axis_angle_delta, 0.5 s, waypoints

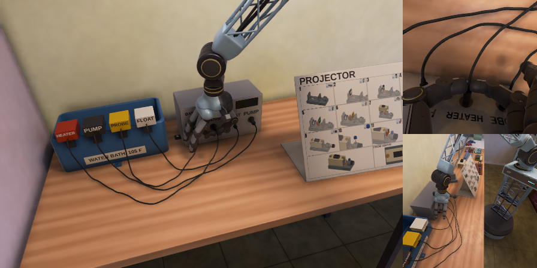R 778 -217 54, 7 -11 -99, 68 73 -3, 0, tips 0 -15 157, 30 95 176, 0 9 159, -30 98 175. Camera 402 504 617, 42 -71 -56, -88 -47 -7

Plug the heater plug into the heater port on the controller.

position: 0.0 0.2 0.6; rotation: 0.12 0.39 0.92 0.4; gripper: 4.2; thumb: 0.0 -2.1 0.1; index: 0.0 2.6 -1.5; middle: 0.0 2.5 0.1; ring: 0.0 2.5 -1.7
